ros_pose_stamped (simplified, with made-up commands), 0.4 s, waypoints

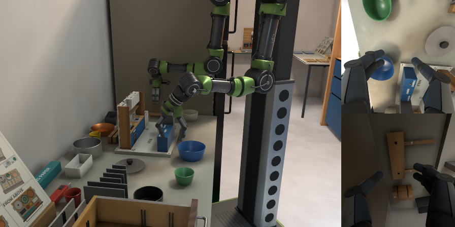R 370 -446 111, 1 2 -100, 49 87 2, 65, tips 0 -42 145, 12 41 146, -12 41 147. L 524 219 151, 0 0 -100, 87 -50 0, 58, tips 0 38 145, 12 -37 147, -12 -37 147. Base. Camera 932 1297 640, -33 -89 -32, -94 35 0
right_pose: {position: {x: 0.3703, y: -0.4460, z: 0.1106}, orientation: {x: 0.254, y: 0.967, z: 0.010, w: 0.001}}
right_gripper: {position: 0.0651}
right_thumb: {thumb_x: 0.0000, thumb_y: -0.0417, thumb_z: 0.1452}
right_index: {index_x: 0.0115, index_y: 0.0405, index_z: 0.1465}
right_middle: {middle_x: -0.0115, middle_y: 0.0405, middle_z: 0.1466}
left_pose: {position: {x: 0.5242, y: 0.2192, z: 0.1510}, orientation: {x: 0.866, y: 0.500, z: 0.001, w: 0.000}}
left_gripper: {position: 0.0581}
left_thumb: {thumb_x: 0.0000, thumb_y: 0.0380, thumb_z: 0.1450}
left_index: {index_x: 0.0115, index_y: -0.0371, index_z: 0.1467}
left_middle: {middle_x: -0.0115, middle_y: -0.0373, middle_z: 0.1468}
base: {forward: 0.0000, left: 0.0000, turn_left: 0.000}

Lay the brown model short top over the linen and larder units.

right_pose: {position: {x: 0.3675, y: -0.4456, z: 0.0212}, orientation: {x: 0.260, y: 0.966, z: 0.009, w: 0.003}}
right_thumb: {thumb_x: 0.0000, thumb_y: -0.0419, thumb_z: 0.1452}
right_index: {index_x: 0.0115, index_y: 0.0407, index_z: 0.1464}
right_middle: {middle_x: -0.0115, middle_y: 0.0407, middle_z: 0.1466}
left_pose: {position: {x: 0.5243, y: 0.2191, z: 0.1509}, orientation: {x: 0.866, y: 0.500, z: 0.001, w: 0.000}}
left_gripper: {position: 0.0586}
left_thumb: {thumb_x: 0.0000, thumb_y: 0.0383, thumb_z: 0.1450}
left_middle: {middle_x: -0.0115, middle_y: -0.0377, middle_z: 0.1469}
base: {forward: 0.0000, left: -0.0002, turn_left: 0.000}
